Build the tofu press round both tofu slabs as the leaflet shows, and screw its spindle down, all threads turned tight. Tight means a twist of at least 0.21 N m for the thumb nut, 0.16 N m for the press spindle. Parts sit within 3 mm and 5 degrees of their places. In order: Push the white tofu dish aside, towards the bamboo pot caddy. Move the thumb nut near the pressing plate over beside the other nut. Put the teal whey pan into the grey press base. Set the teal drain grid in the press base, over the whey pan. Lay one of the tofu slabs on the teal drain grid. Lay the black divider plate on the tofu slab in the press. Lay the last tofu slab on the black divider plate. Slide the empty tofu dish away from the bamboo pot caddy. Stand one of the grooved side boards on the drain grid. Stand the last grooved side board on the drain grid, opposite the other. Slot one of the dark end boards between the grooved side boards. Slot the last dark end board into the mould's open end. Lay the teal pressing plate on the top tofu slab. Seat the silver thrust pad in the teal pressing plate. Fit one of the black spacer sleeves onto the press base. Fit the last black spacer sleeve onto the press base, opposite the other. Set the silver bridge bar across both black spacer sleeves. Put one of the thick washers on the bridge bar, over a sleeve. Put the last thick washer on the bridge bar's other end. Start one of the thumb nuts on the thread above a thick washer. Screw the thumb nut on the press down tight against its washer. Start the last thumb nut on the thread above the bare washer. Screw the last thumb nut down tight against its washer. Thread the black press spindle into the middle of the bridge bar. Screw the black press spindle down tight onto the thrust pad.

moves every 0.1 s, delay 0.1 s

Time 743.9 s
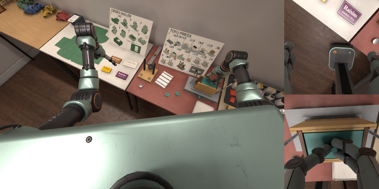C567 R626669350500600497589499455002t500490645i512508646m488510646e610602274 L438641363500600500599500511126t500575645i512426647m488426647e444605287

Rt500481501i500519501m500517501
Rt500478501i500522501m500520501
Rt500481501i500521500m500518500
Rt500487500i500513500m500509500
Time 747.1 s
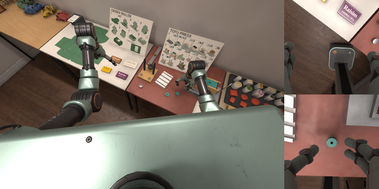C567 R578681346500600500593500463046t500468645i512531646m488531647e583620266 L438641363500600500599500511126t500575645i512426647m488426647e444605287

hold
hold
hold
B502503502
B507513508
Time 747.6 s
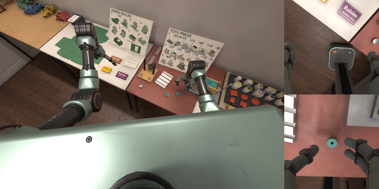C567 R578682346500600500593500463046t500468645i512531646m488531647e582620267 L438641363500600500599500511126t500575645i512426647m488426647e443606287

R499499499 B514527515
B520539522
B524547527
B525550529
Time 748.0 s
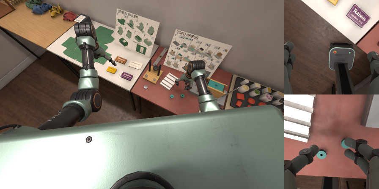C566 R576682347499600500593501463046t500468645i512531646m488531647e576621270 L436640364499600500599501511126t500575645i512426647m488426647e436605289

B523546527
B519537522
B514527516
B506512507
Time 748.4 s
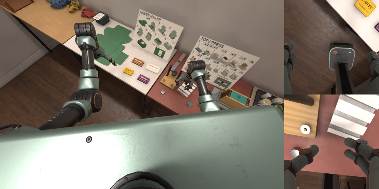C567 R579681345501600499593499463046t500468645i512531646m488531647e585620265 L439641363501600500599499511126t500575645i512426647m488426647e446606286

hold
hold
hold
hold
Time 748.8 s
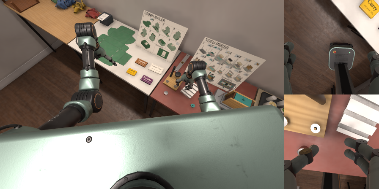C567 R578682346500600500593500463046t500468645i512531646m488531647e582620267 L438640363500600500599500511126t500575645i512426647m488426647e443606287

hold
hold
hold
hold
